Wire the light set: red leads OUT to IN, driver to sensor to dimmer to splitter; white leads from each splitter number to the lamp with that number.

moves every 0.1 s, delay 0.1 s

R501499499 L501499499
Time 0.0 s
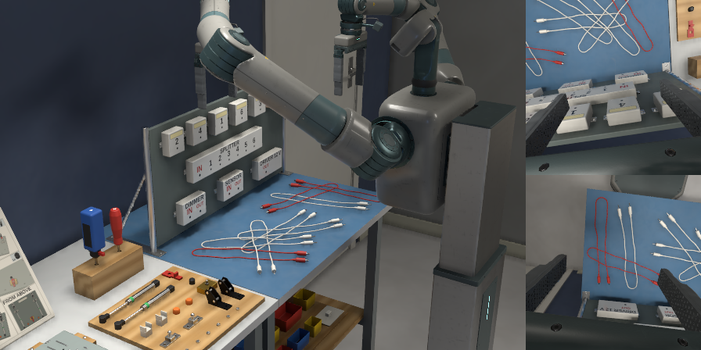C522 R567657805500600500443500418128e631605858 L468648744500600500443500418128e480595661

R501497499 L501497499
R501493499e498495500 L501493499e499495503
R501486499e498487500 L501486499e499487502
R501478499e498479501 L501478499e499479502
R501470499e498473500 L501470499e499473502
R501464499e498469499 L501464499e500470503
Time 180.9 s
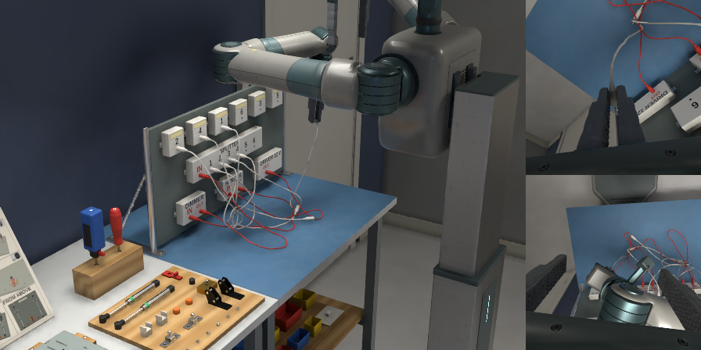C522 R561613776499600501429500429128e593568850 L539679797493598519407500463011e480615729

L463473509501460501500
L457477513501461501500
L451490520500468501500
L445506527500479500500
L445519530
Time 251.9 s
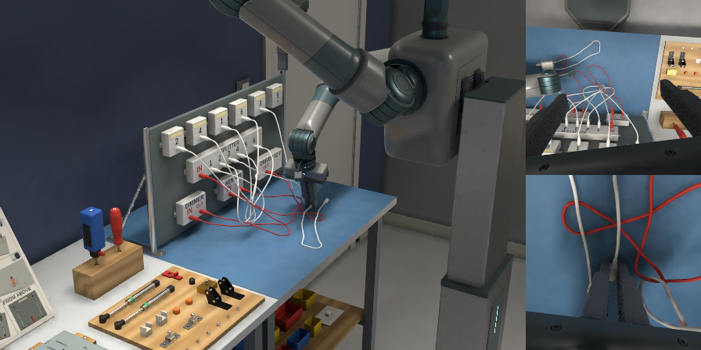C522 R539750787515594531409500542010e570648830 L518612709500600500464500407128e487552630

R498462499500493500500
R495443499500484500500
R493432498500475500500e494449508
R491432497500467500500e494443507
R489437496500462500500
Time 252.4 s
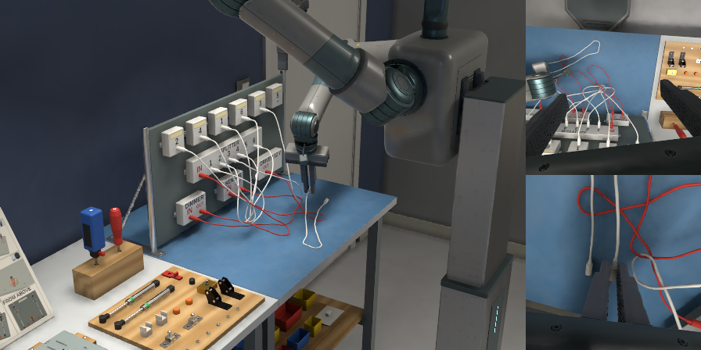C522 R537733787508594533403499525010e569638832 L518612709500600500464500407128e487552630

R488445496500460499500
R488451496501459499500
R487456497501459500500
R486458497501459500500
R485460498500459500500
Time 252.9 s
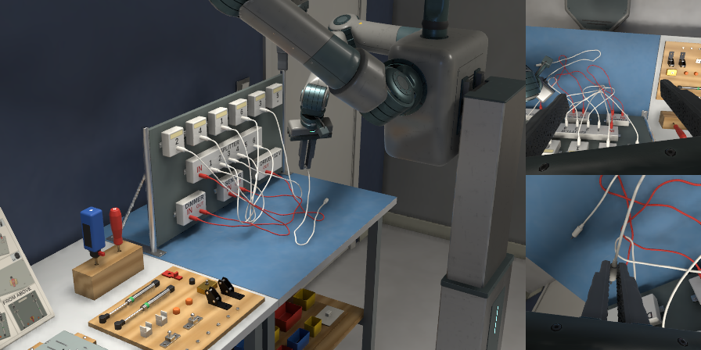C522 R531713786490594533404500472010e568618835 L518612709500600500464500407128e487552630

R483461500500459500500
R478463503500459500500e524462513
R472467508500460500500e526465513
R460478518500467500500e522476511
R448492528500476500500e514491508
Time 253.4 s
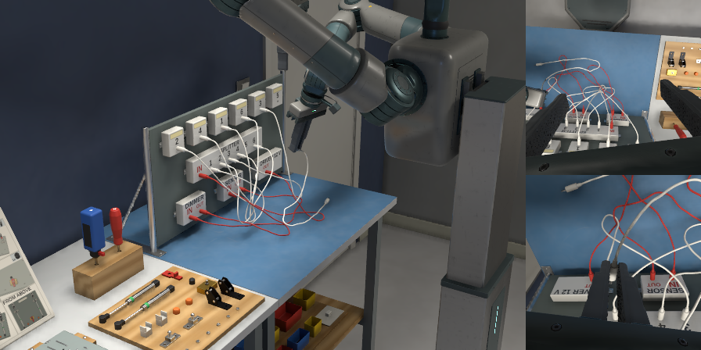C522 R523699787475594523432500427010e576603839 L518612709500600500464500407128e487552630

R438505532500486501500e499504500
R433514529e485512492
R440520514
R452522499
R470517492
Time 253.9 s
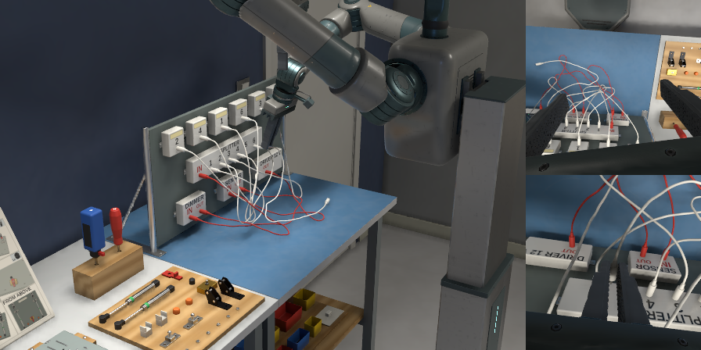C522 R500702796472594518445500416010e576603839 L518612709500600500464500407128e487551630

R485510491
hold
hold
hold
hold
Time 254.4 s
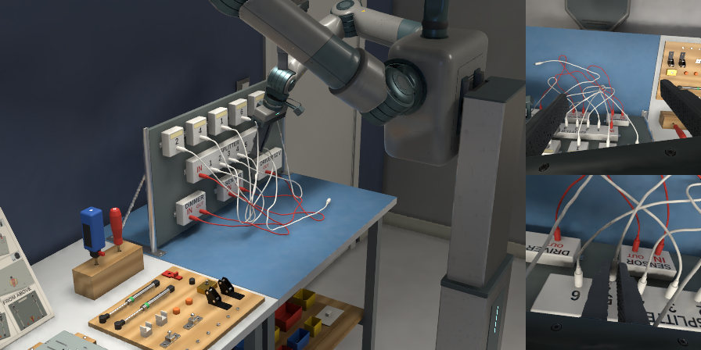C522 R494706794471594519445500416010e570607835 L518612709500600500464500407128e487551630

hold
R501499500
R500499501
R498499503
R497499504
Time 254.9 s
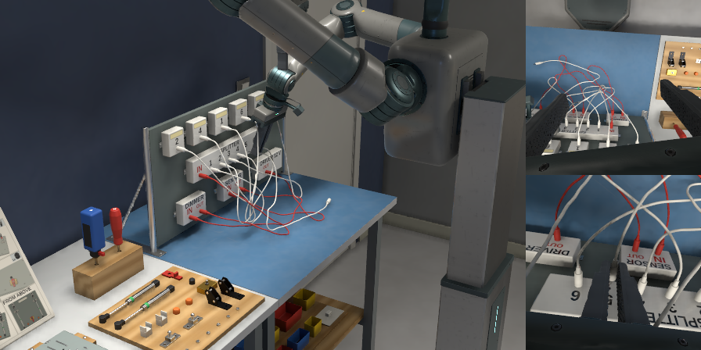C522 R494706794471594519445500416010e570607835 L518612709500600500464500407128e487551630

R495499505
R495499505
R495499505
R495499504
R494498504
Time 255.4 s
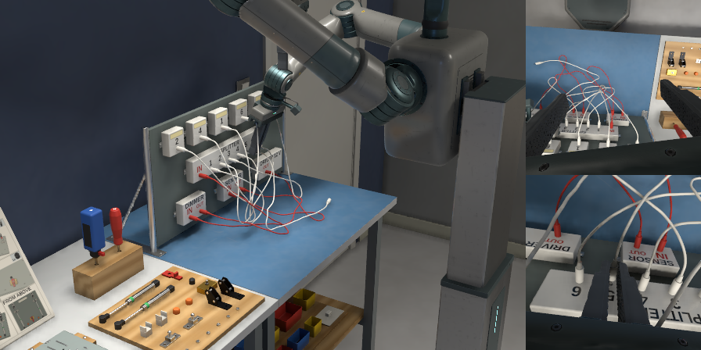C522 R492706796471594519445500416010e569607835 L518612709500600500464500407128e487551630

R493499505
R493498505
R493498506
R492498506
R491497507
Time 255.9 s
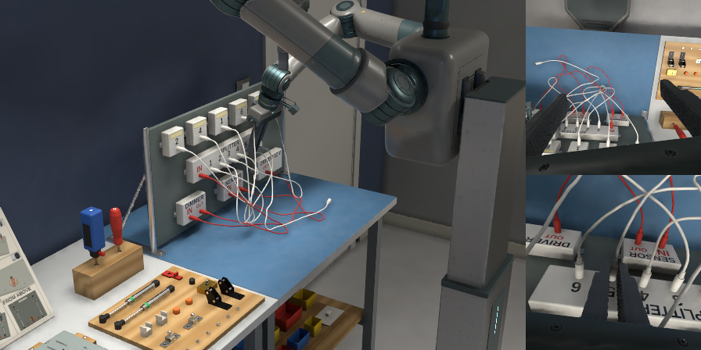C522 R490706797471594519445500416010e569607834 L519612709500600500464500407128e487552630

R489497508
R488497509
R501499500500500500500
R503499499499500501500
hold
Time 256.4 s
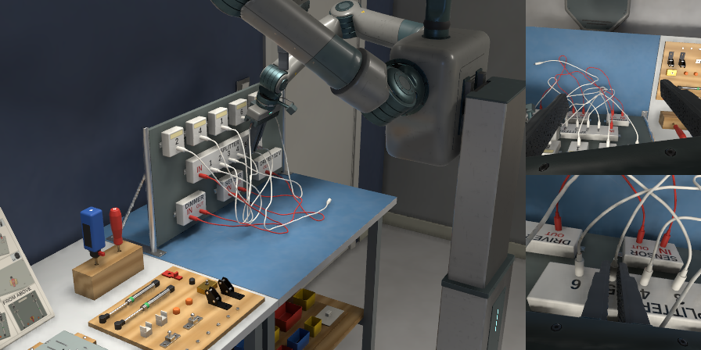C522 R489706797472594520445502416010e568608833 L519612709500600500464500407128e487552631

hold
hold
hold
R502498499498500499516
hold
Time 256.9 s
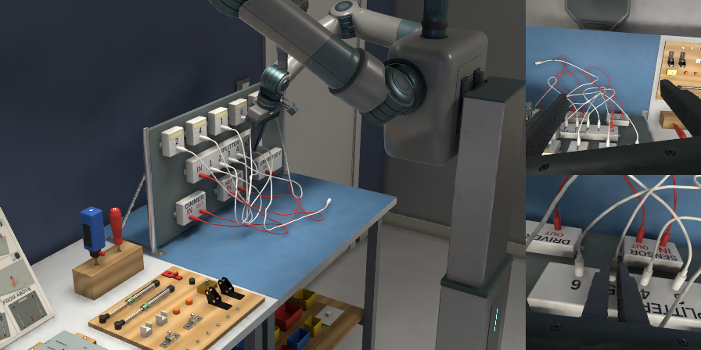C522 R489706797470593520445501416010e568607834 L518612709500600500464500407128e487551630

hold
R502499500499500500500
R504495498
R509487495
R520478488
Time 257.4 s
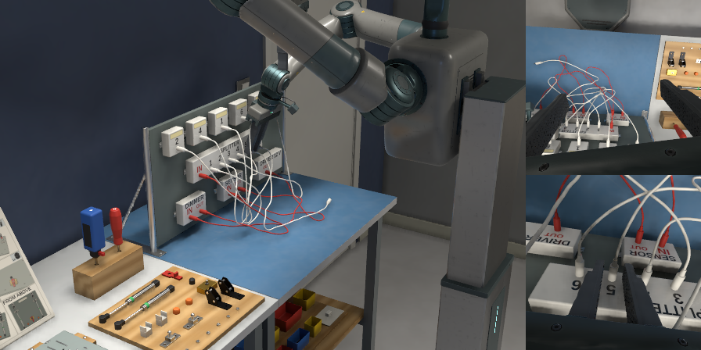C522 R490705797471594519446500416026e569607835 L518612709500600500464500407128e487551630

R535472478
R551476473500505499500
R564489474499515498500e508491505
R569504482497525497500e506500504
R568517492496533496500e506512506
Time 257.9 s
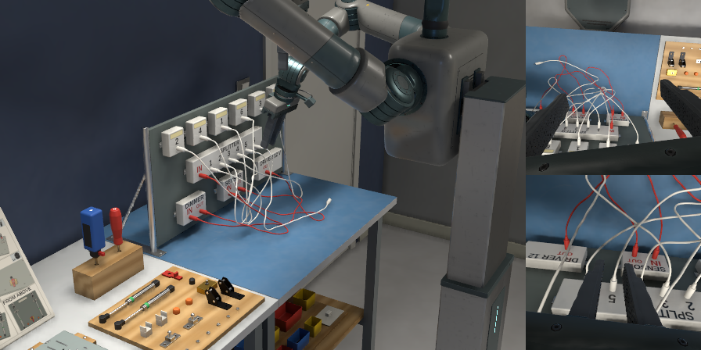C522 R505698789473594520439500421026e573602836 L519612709500600500464500407128e487551630

R563525501495538496500
R559529506495540496500
R555530509495541497500
R554531510495541497500
R552533511494541498500
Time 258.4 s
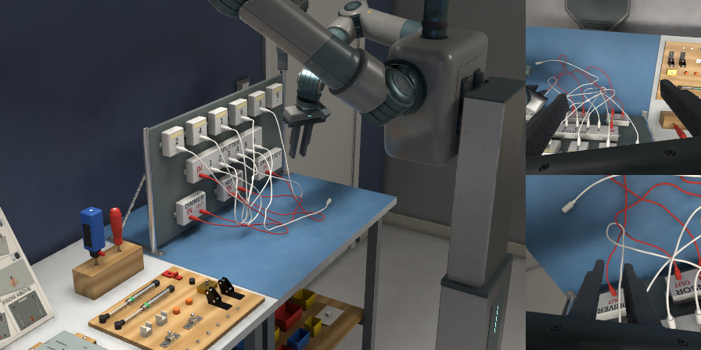C522 R528707790488596524409499460026e576609840 L518612709500600500464500407128e487552630

R552537511494540498500e528533517
R550542512494540499500
R548550512495539500500
R542554510495534500500
R532554507497526501500
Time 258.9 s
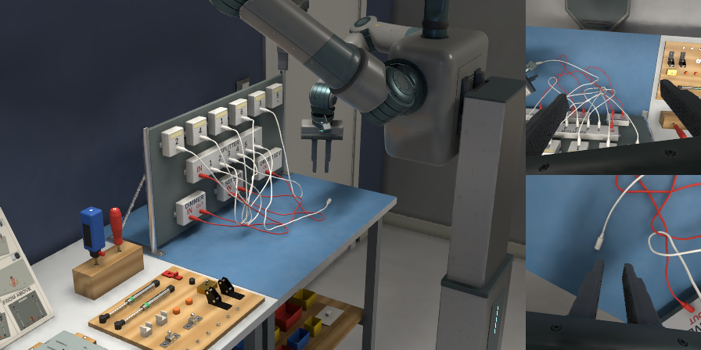C522 R547723794501598519401499512026e587622847 L518612709500600500464500407128e487552630

R521545504498516501500
R512529502
hold
R502504500500501500500
hold
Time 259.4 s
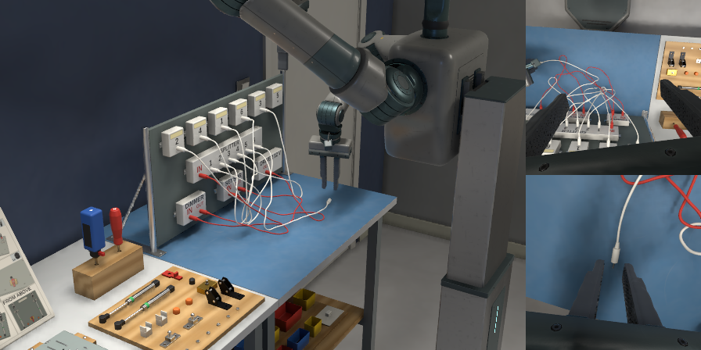C522 R554737796504599516405499530026e595635849 L518612709500600500464500407128e487552630

hold
R499510499
R498520498
R498528498e493516494
R498529498
R499526498
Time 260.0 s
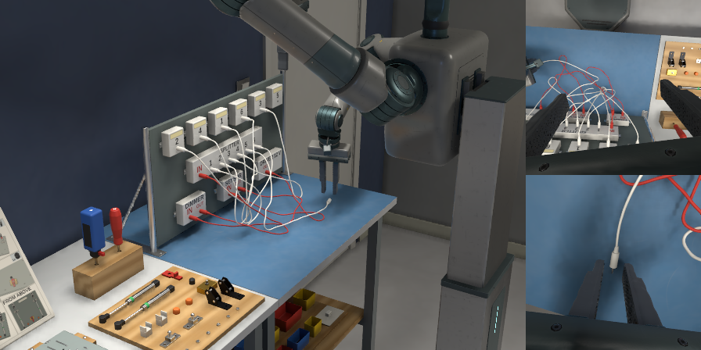C522 R553742796504599516405499530026e594638847 L518612709500600500464500407128e487552630

R499521499
R501514499
hold
hold
hold
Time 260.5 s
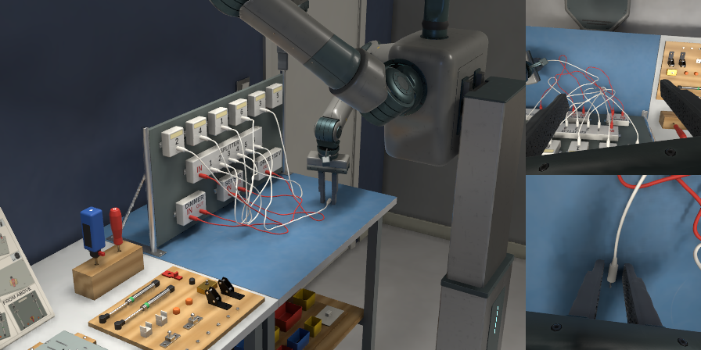C522 R553750796504599516405499530026e593643846 L518612709500600500464500407128e487552630

R501499499500501500500
hold
hold
R500499500500500500474
hold
hold
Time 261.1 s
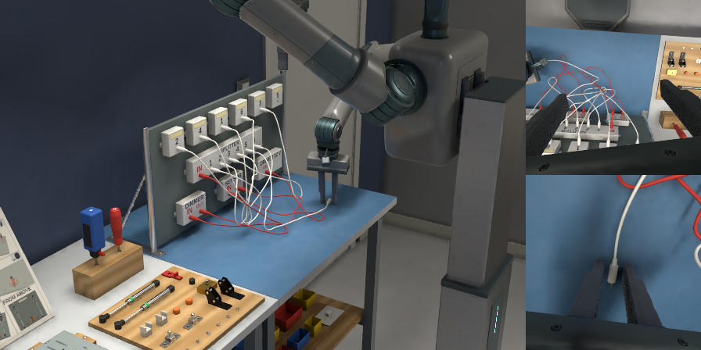C522 R553750796505599516405499531025e593643846 L518612709500600500464500407128e487552630

hold
R501497499
R501482500500498500500
R500464502500495500500
R498445506500490500500e506458512
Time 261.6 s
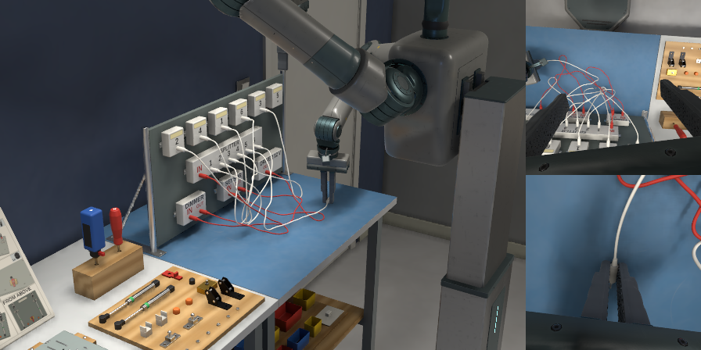C522 R553748796504599516405499530011e593643846 L518612709500600500464500407128e487552630

R497432509500484500500e509448513
R496425514500478500500e513439513
R495422516500473500500
R494422519500469500500
R493422520500466499500
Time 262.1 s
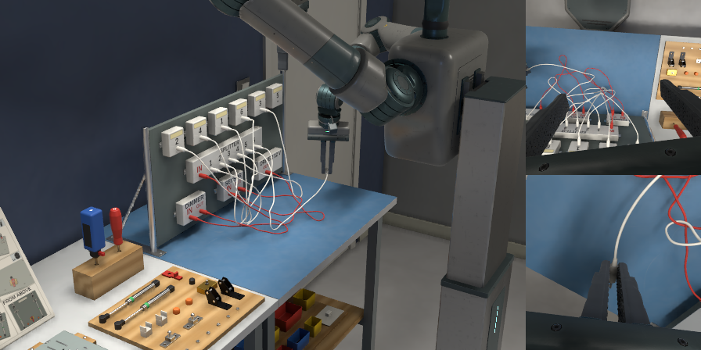C522 R551722800499599516400499505011e597624851 L518612709500600500464500407128e487552630

R492424522500464499500
R491425523500462499500e537447506
R490427524500461500500e539453504
R489428525500461500500e539457502
R486430527500461500500e536464500
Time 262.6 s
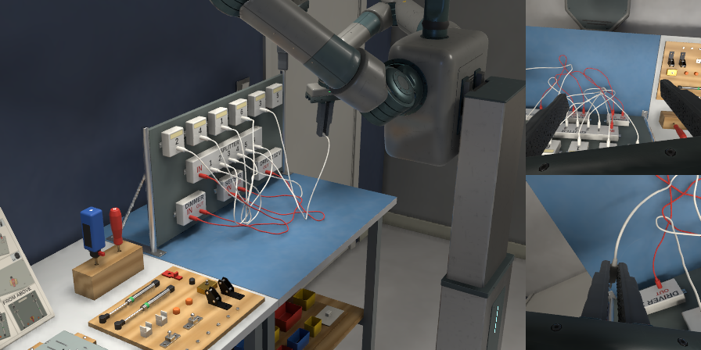C522 R547693809492599514409499458011e611602854 L518612709500600500464500407128e487552630

R482434529500461500500e530471499
R473444534500464500500e518480498
R463459538500468500500e503488498
R454483540501478500500
R449505539501487500500
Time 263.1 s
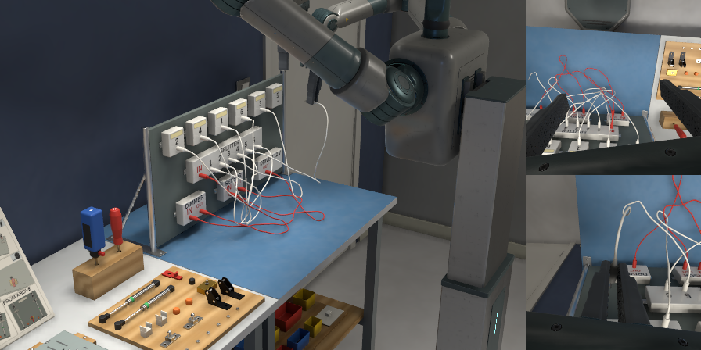C522 R538671822487599508439498421011e622591854 L519612709500600500464500407128e487552630

R451519533
R459521527
R473515517
hold
R495503502
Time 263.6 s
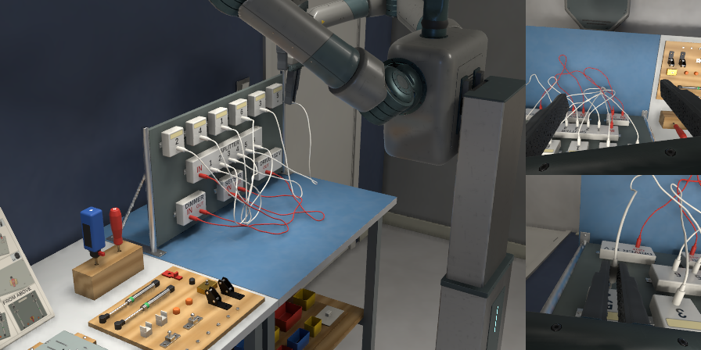C522 R521677834487599507445499416011e611595853 L518612709500600500464500407128e487551630

hold
hold
hold
hold
hold
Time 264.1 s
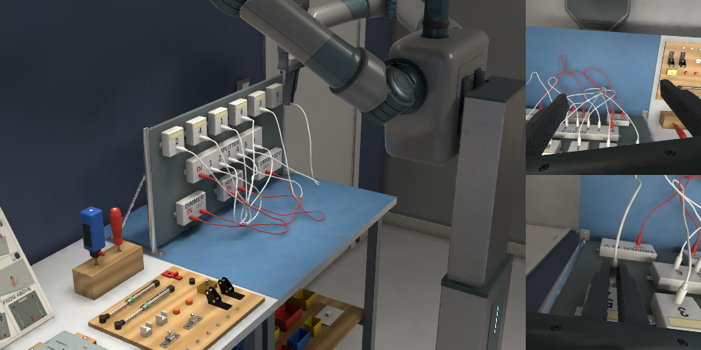C522 R520677834487599508445499416011e610595853 L519612709500600500464500407128e487551630

hold
hold
hold
hold
hold
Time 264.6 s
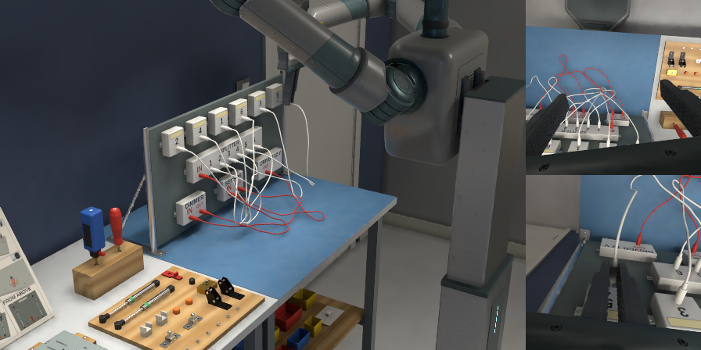C522 R520677834487599508445499416011e610595853 L519612709500600500464500407128e487551630

hold
R498499501
R496499503
R493499504
R491499505
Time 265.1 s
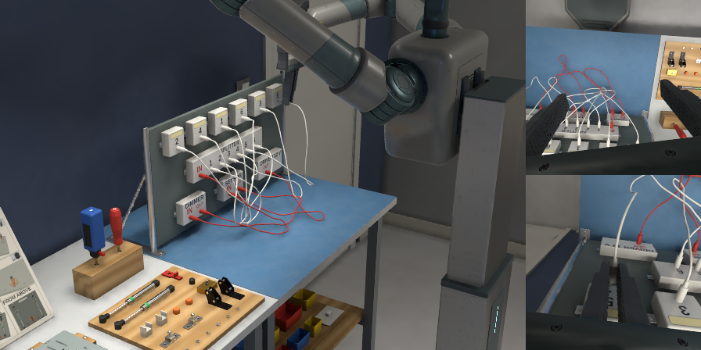C522 R520677835487599508445499416011e610596853 L518612709500600500464500407128e487551630

R490498506
R490498506
R489499507e491499497
R489499506
R490499506
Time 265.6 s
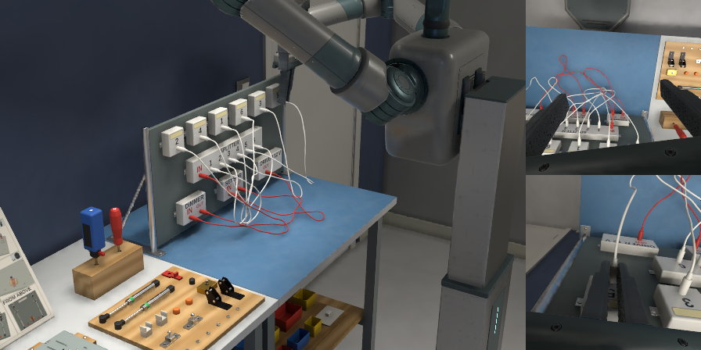C522 R517677837488599507445499416011e607596852 L519612709500600500464500407128e487551630

R489499507
R488499508
R487499508
hold
R491499506
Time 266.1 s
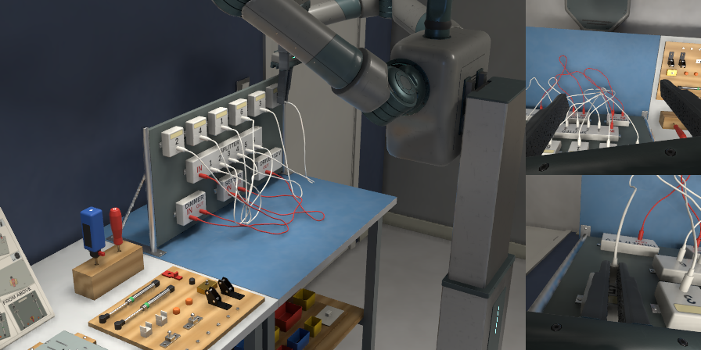C522 R516677837489599506445499416011e604596851 L519612709500600500464500407128e487552631

R494499503
R498500501
R499500500
hold
hold
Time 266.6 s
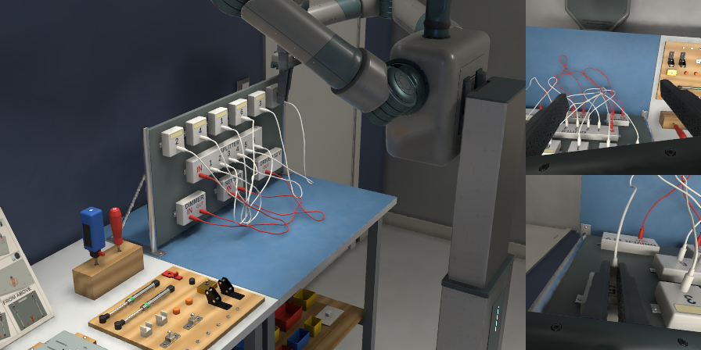C522 R516677837488599507445500416011e605596851 L518612709500600500464500407128e487552631

R498499500
hold
hold
R500499499500500500500
hold
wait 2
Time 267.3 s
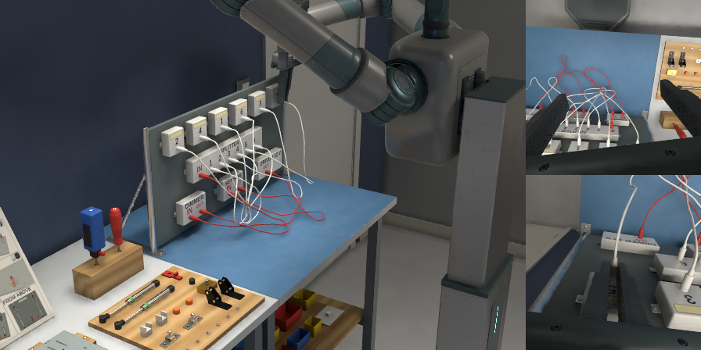C522 R516677837488599507445499416011e606596852 L518612709500600500464500407128e487552631

R501499499
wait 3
R501499499500500500540
R501499499500500500540
R501499499500500500540
R501499499500500500540
R501499499500500500540
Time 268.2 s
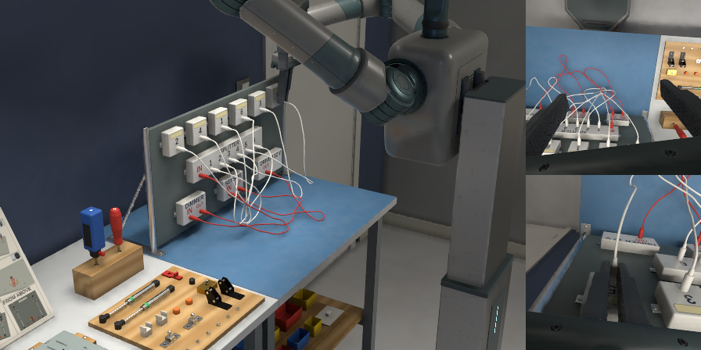C522 R516677837488599507445499416018e606596852 L518612709500600500464500407128e487552630

R501499499500500500540
R501499499500500500540
R501499499500500500540
R501499499500500500537
hold
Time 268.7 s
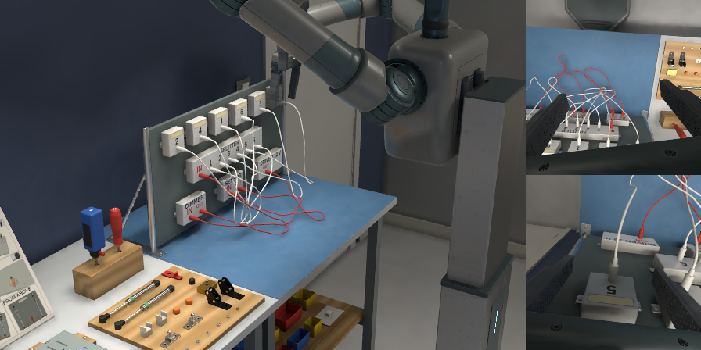C522 R516677838488599507445499416124e606596852 L518612709500600500464500407128e487551630

hold
R502494498501500501500
R505486496501500502500
R514477490
R527470482
R541469473
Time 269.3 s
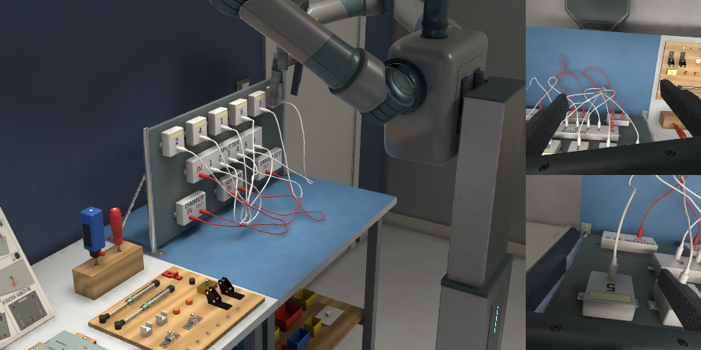C522 R518673836486599508445499416128e608594852 L518612709500600500464500407128e487551630

R552471466e535484503
R557472463
R558472462
R554473465
R546476469
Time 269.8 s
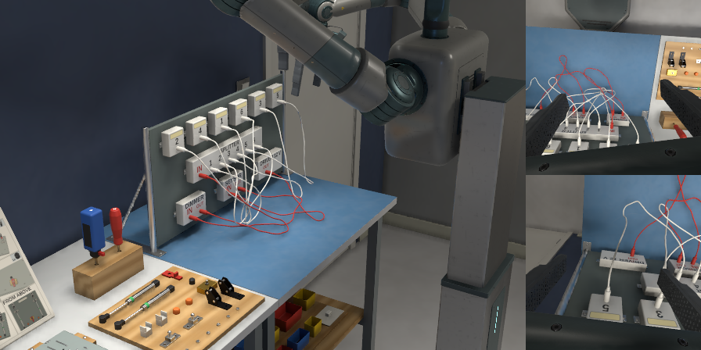C522 R537662824485599508445499416128e622588853 L519612709500600500464500407128e487552630

R534482477
Re511493499
hold
hold
hold
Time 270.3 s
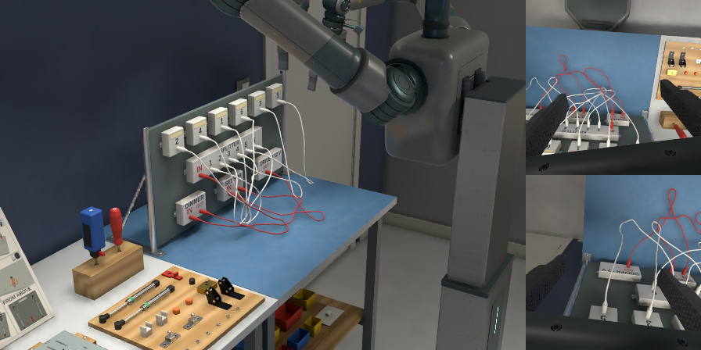C522 R547657817486599508445499416128e630586853 L519612709500600500464500407128e487552630

hold
hold
hold
hold
hold
R501499499
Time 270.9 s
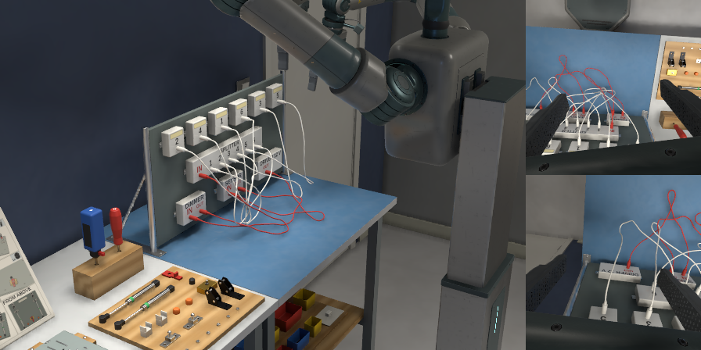C522 R547657817486599508445499416128e630585853 L519612709500600500464500407128e487552631

hold
hold
hold
hold
hold
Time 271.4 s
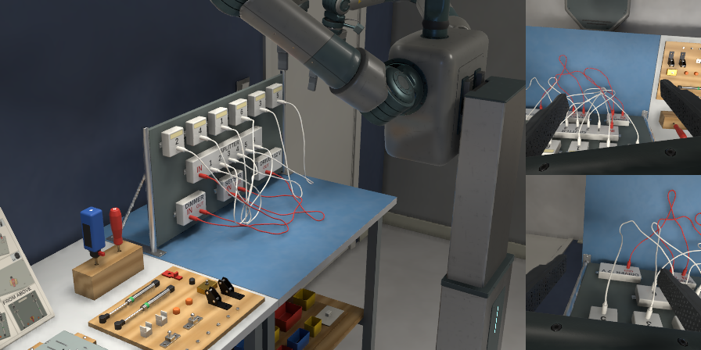C522 R547657817486599508445499416128e630585853 L518612709500600500464500407128e487552630

done
